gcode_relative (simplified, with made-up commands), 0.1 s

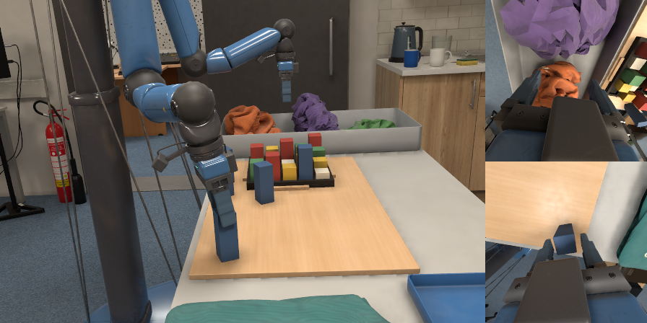R 291 -512 111, 16 6 -98, 35 -94 0, 55. L 454 282 185, 0 0 -100, 0 -100 0, 94. Base. Camera 382 -1309 480, -6 95 -32, 100 4 -6

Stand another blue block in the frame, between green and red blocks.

T1 G91 G1 X0.5 Y0.0 Z-0.7
